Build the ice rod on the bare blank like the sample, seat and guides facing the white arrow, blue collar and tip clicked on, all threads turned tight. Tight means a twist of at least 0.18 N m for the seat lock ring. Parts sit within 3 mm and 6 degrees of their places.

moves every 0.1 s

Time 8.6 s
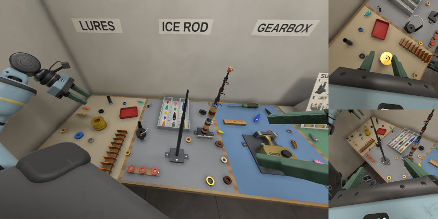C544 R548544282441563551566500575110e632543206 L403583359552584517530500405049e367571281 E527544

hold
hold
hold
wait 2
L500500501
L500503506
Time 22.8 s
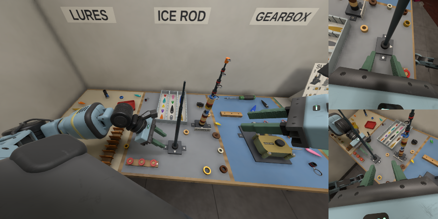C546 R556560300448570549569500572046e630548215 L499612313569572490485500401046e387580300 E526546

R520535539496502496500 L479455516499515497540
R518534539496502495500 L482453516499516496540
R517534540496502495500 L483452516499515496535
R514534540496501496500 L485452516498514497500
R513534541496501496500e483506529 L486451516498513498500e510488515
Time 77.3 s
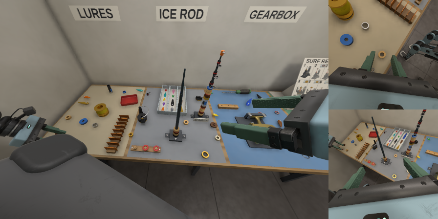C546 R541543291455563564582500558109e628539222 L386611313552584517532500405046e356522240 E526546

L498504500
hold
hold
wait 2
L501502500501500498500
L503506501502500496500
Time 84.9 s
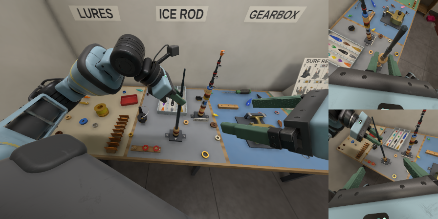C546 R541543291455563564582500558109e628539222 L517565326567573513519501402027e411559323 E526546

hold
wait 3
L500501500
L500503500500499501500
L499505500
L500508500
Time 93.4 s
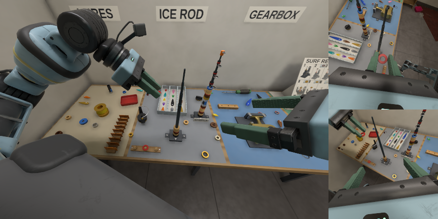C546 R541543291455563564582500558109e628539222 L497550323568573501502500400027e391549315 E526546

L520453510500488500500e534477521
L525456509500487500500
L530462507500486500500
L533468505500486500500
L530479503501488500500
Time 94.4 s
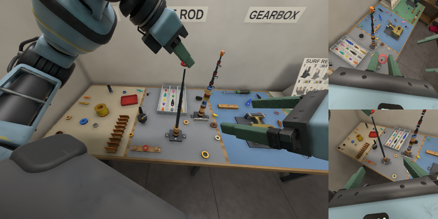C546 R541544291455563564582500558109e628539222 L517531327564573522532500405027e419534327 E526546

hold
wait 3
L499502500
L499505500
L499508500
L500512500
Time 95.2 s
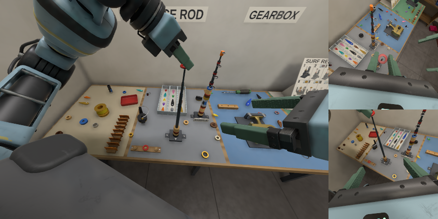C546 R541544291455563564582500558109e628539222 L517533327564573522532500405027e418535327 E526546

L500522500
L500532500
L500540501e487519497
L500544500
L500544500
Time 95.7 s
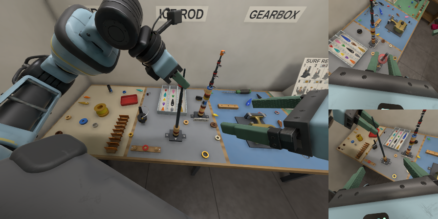C546 R541543291455563564582500558109e628539221 L517550327564573522532500405027e413544325 E526546

L500540500
L499532500
L499523500
L500514500
L500507500
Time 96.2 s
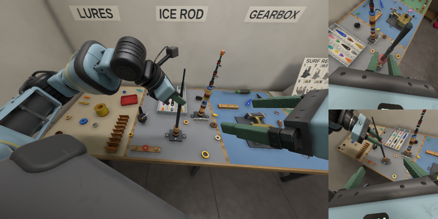C546 R541543291455563564582500558109e628539222 L516566327564573522532500405027e410552324 E526546

L500503500
hold
hold
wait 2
L501501500501500500500
L501502499
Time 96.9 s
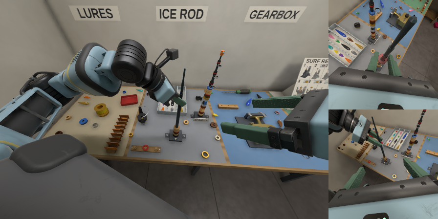C546 R541543291455563564582500558109e628539222 L516567327564573522532501405027e409552323 E526546

L501505499
L500509500
L500520501
L500532500
L500542500e491517493
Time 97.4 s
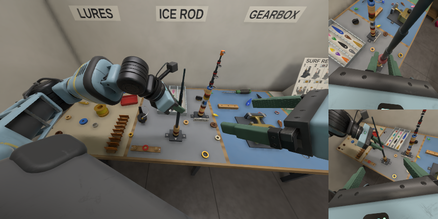C546 R541543291455563564582500558109e628539222 L517577326564573522532501405027e408557322 E526546

L499547500
L499549500
L499547500
L500538500
L500528500
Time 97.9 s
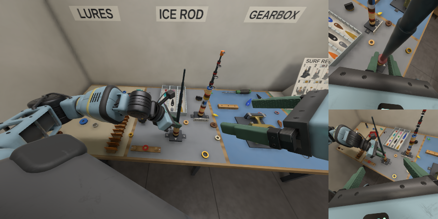C546 R541544291455563564582500558109e628539221 L516601326564573522532501405027e405568318 E526546

L499517500
L499509500
hold
L500501500
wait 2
L500501500500500500516
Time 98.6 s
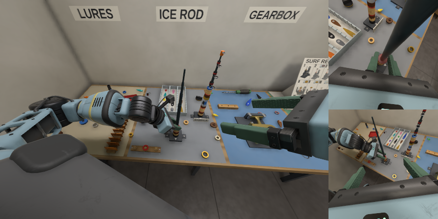C546 R541544291455563564582500558109e628539222 L516604326565573522532501405026e404570317 E526546

hold
hold
hold
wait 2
L496499499
L490498497499500500500
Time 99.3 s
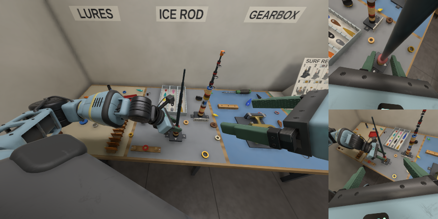C546 R541544291455563564582500558109e628539221 L516604326565573522532501405042e404570316 E526546

L481496494
L472495491
L463494496500497500500
L456493508500494500500e460474480
L453493518500491500504
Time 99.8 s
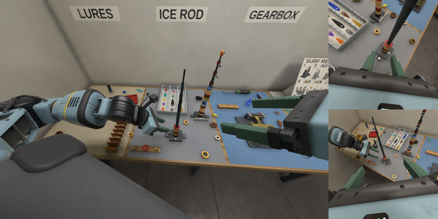C546 R541544291455563564582500558109e628539222 L502602324564573524535500406042e388562309 E526546

L451494524499489500500
L450495526499488501500
L450495527500487501500
L450495526499487501500
L450495525499486501500
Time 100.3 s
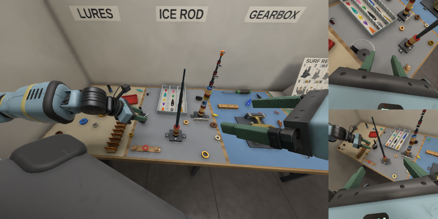C546 R541543291455563564582500558109e628539221 L473598338556574537556500417046e369548294 E526546

L449496524499485501500
L448497522499484501500
L447497521499483501500
L447498519499483501500
L446499516499482501500e491483475
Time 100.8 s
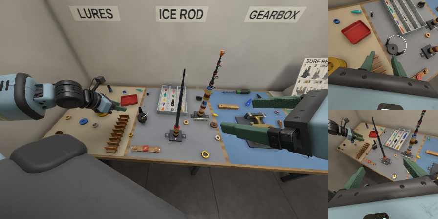C546 R541543291455563564582500558109e628539222 L445596350541576551578500437046e361535279 E526546

L447499512499481501500e492486475
L448500508499481501500e493486476
L450501504498481501500
L452501501498481501500
L453503497498481501500
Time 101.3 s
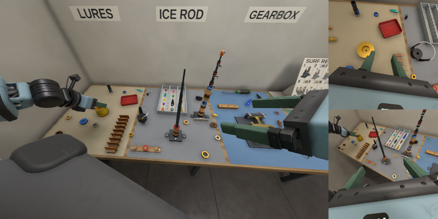C546 R541543291455563564582500558109e628539222 L417597354520578559595500468046e358527267 E526546

L454503493499481501500
L456504489498481500500
L457505486498481500500e498494479
L458505483498481500500e498495478
L460506479498482500500e499494477
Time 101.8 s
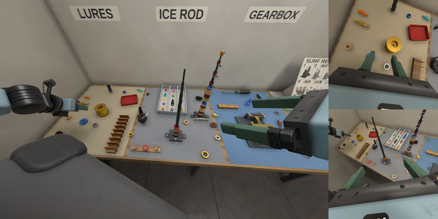C546 R541544291455563564582500558109e628539221 L393599347499580560600500502046e357522255 E526546

L461507476498481500500
L463508473498481500500
L463508470498481500500
L463509467498482500500
L464511464498481499500e502497472
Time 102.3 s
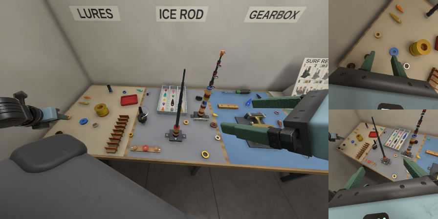C546 R541543291455563564582500558109e628539221 L373603332479582554593500536046e357518242 E526546

L466512461498482499500e503500472
L467513460498482499500e503499472
L471514463498484499500e503500477
L477514470499487499500
L484512480499491500500
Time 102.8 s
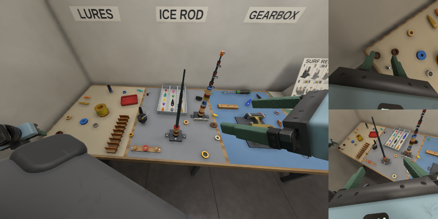C546 R541544291455563564582500558109e628539222 L357610313466583543578500563046e359519229 E526546

L491509490
L496505496499499500500
hold
hold
hold
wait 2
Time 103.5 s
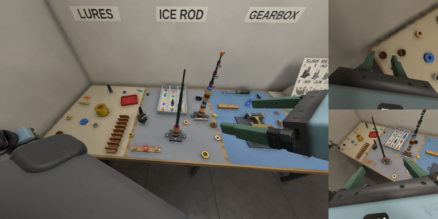C546 R541544291455563564582500558109e628539221 L354612310464584541576500566046e359519228 E526546

L500502501502500501500
L499505502504499503500
L497510504506499505500
L497514505507500507500
L497518506507500507500
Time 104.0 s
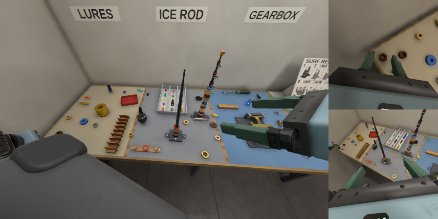C546 R541544291455563564582500558109e628539222 L353616311458578547575500566046e357527227 E526546

L497518505506500505500
L497514503
L499508502
L500504501
hold
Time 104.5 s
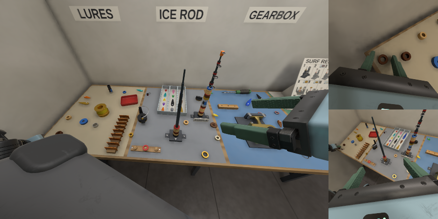C546 R541544291455563564582500558109e628539221 L352622313455573551575500566046e356535228 E526546

hold
L500500500500500500478
hold
hold
hold
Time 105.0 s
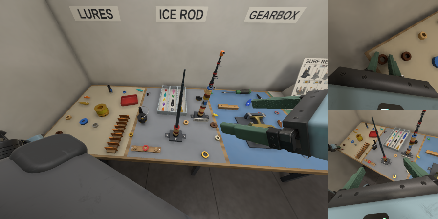C546 R541544291455563564582500558109e628539221 L352622313455573551575500566027e356535228 E526546

L500500500500500500497
L500500500500500500497
L500498500500500500497
L500492500
L501485501500501500500
L508474508500504500500
L517465517500508500500e503482500
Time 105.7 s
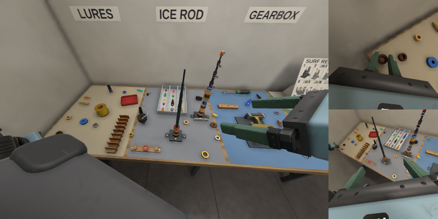C546 R541544291455563564582500558109e628539222 L354616314456573552577500564027e357530227 E526546

L525464525500512500500
L530466530500515500500
L534469532500516501500
L535470533500517501500
L537471532501517500500
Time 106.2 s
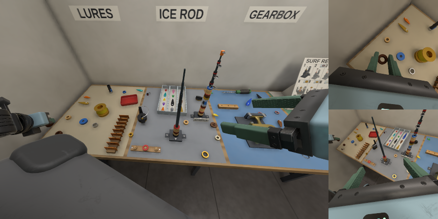C546 R541543291455563564582500558109e628539222 L370598330471573562591501541027e357521235 E526546

L537473531501517500500
L539473531500518500500
L540473531500518500500e500495523
L540473528500518500500e500498522
L541473527500518500500e500498523
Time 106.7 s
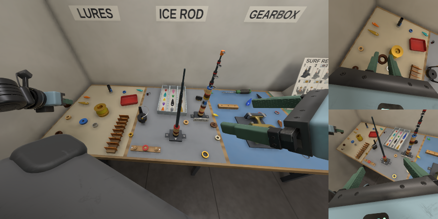C546 R541543291455563564582500558109e628539222 L389584345490573567599501513027e358517247 E526546

L542473526500518500500e500501525
L543473524500519500500
L544473522501519500500
L545473520501519499500
L546473518500518500500
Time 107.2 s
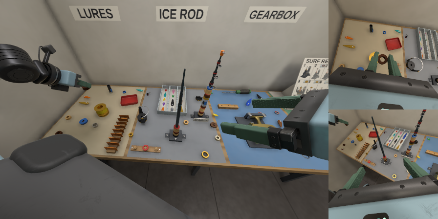C546 R541543291455563564582500558109e628539222 L414569359516573566597500476027e358520262 E526546

L547473516500518500500
L548473513500519500500
L548473510501518500500
L549473507501518500500
L549475504500518500500
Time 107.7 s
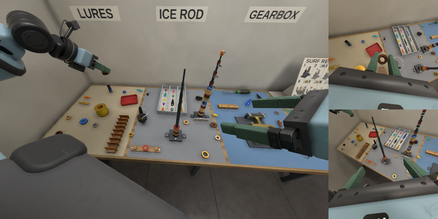C546 R541543291455563564582500558109e628539222 L440554365537573557584500445027e364536286 E526546

L549475501500517500500e534537552
L550475497501516500500
L551475492501515500500
L550477489500515500500
L549479486500514500500
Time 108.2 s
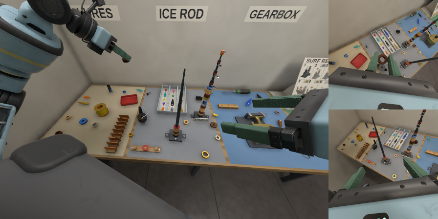C546 R541543291455563564582500558109e628539222 L467541363552573543564500423027e385549311 E526546

L548480482500513500500
L547481478500512500500
L546483474500512500500
L545485471500511500500
L544486469500509500500
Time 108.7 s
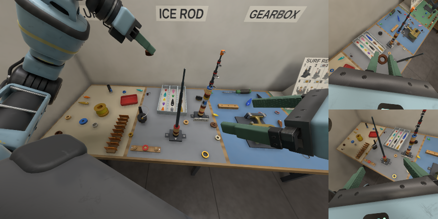C546 R541543291455563564582500558109e628539222 L492531351561573530545500411027e407546323 E526546

L542488466500508500500
L539491464500507500500
L535494464500506500500
L532497465500505499500
L524502472
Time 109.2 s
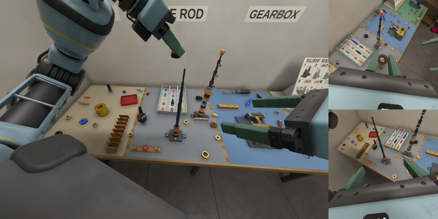C546 R541543291455563564582500558109e628539222 L513527332564573523533500406027e425541328 E526546

L515507481500502500500
L506508492500501500500
L502506498
L500503500
hold
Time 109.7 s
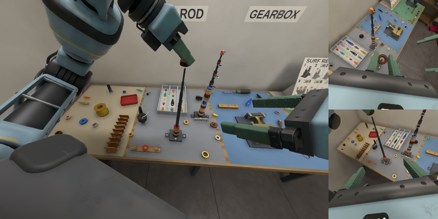C546 R541543291455563564582500558109e628539222 L517530327565573522532500405027e428542328 E526546

hold
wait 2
L500501500
L501503500
L501506500e496500499
L500510500e494505499
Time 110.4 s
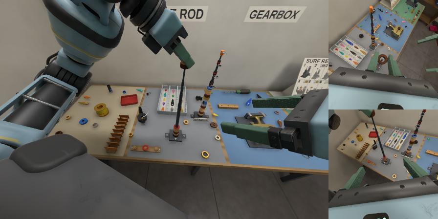C546 R541543291455563564582500558109e628539222 L517532327565573522532500405027e427543328 E526546

L500519500e493510498
L500530500e491518497
L500538501
L499544500
L499545500
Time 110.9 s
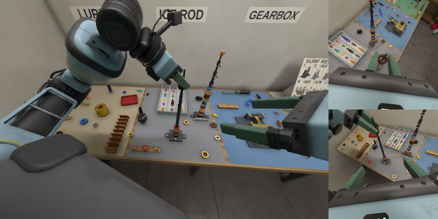C546 R541544291455563564582500558109e628539221 L517551327565573522532500405027e421554327 E526546

L500542500
L500533500
L500525499
L499515500
L500507500
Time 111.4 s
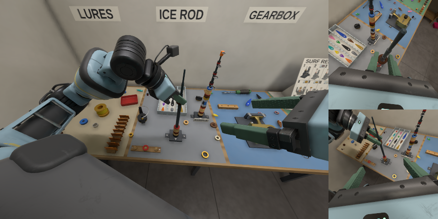C546 R541544291455563564582500558109e628539221 L517565327565573522532500405027e416564323 E526546

L500503500
hold
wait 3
L501501500
L501502500500500499500
L501506500
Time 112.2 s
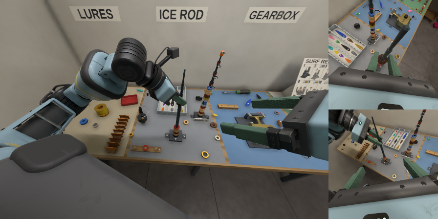C546 R541544291455563564582500558109e628539221 L517566327565573522532500405027e416564323 E526546

L500510500
L500520500
L500530501
L500540500
L499547500
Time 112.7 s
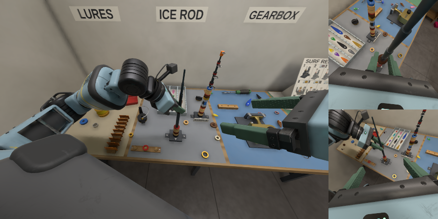C546 R541544291455563564582500558109e628539222 L517579327565573522532500405027e412571319 E526546

L499548500
L500546500e489517488
L500538500
L500528500
L500516500
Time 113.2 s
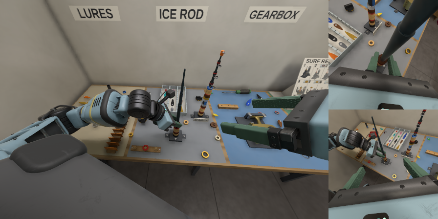C546 R541543291455563564582500558109e628539221 L517600326565573522532500405027e407580313 E526546

L500509500
hold
hold
L500501500499499500515
hold
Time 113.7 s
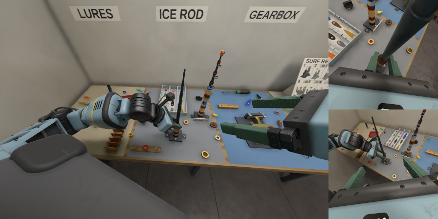C546 R541543291455563564582500558109e628539222 L517602326565573522532500405035e406581312 E526546

L500500500500500500500
hold
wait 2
L499500500
L493499498
L485497495
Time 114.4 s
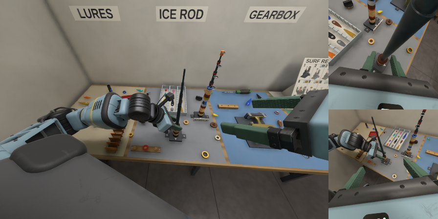C546 R541543291455563564582500558109e628539221 L515602326565573522532500405042e405580312 E526546

L475495493
L468493494500498500500
L464491509500492501500
L464489526499485502496
L464489537499482503500
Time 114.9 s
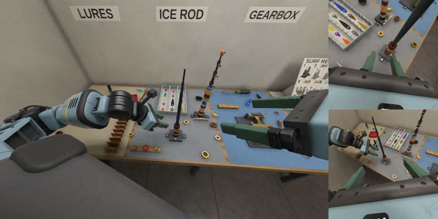C546 R541543291455563564582500558109e628539222 L499598329561574529543500410038e390572307 E526546

L466489540498481503500
L466490541498481503500
L464490542498481502500
L463492543499481502500e490483497
L463493542498481502500
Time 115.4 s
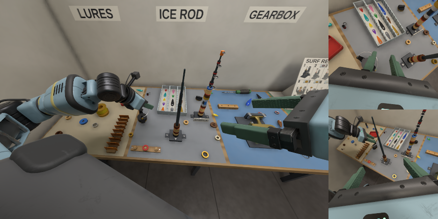C546 R541543291455563564582500558109e628539222 L480593351544577545571500430038e383564305 E526546

L463494541498481502500
L463494541498480501500
L462496539498480501500
L462496537499481501500
L463497536499481501500
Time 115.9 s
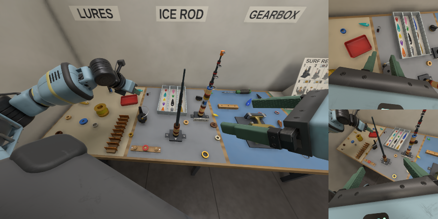C546 R541543291455563564582500558109e628539221 L460590373524580555591500460038e381560304 E526546

L463498535498481501500
L464500533498481501500
L464501531499481501500
L466502529499481500500
L466503528499481500500e507500506
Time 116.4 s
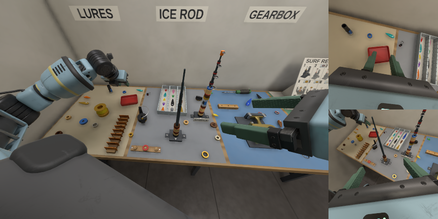C546 R541543291455563564582500558109e628539222 L440590390504582557600500494038e384561307 E526546

L467504526499481500500e508499507
L468504525499481500500
L469505523499481500500
L470506521500481500500
L471506520500481500500
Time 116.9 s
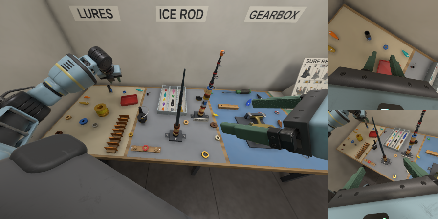C546 R541543291455563564582500558109e628539222 L423593403484583553596500529038e390562311 E526546

L472507519499480500500
L474508518499481500500
L474509517500481500500
L475510515500481500500
L477511514500482500500
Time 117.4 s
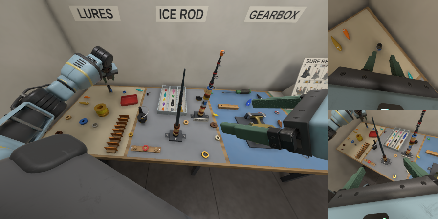C546 R541543291455563564582500558109e628539222 L408597412467584543579500561038e401563317 E526546

L481511512500485500500
L485511509500488500500
L491509506501492500500
L495507503
L498503501500499500500
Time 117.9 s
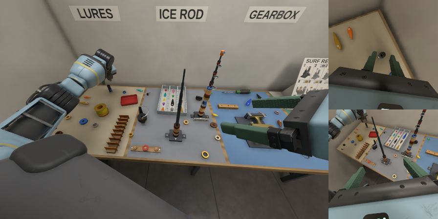C546 R541543291455563564582500558109e628539222 L401603417459584536566500575038e409562321 E526546

hold
L501500501
hold
hold
hold
L499499500500502500500
